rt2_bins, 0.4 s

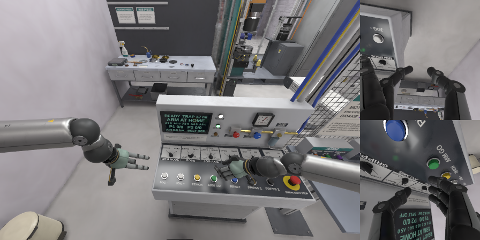R 470 -219 1009, 42 45 -79, -73 68 1, 36, tips 0 -28 145, 23 26 147, 0 26 146, -23 26 147. L 451 251 1081, 34 0 -94, 0 100 0, 30, tips 0 25 145, 23 -101 131, 0 -23 147, -23 -99 132. Base. Head 0 42. Camera 137 -1 1638, 74 0 -67, 0 -100 0

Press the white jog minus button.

0 133 205 128 128 128 128 182 128 128 128 128 128 128 128 128 128 128 128 128 128 128 128 128 128 128 195 128 128 128 128 128 128 128 128 128 128 128 128 128 128 128 128 128
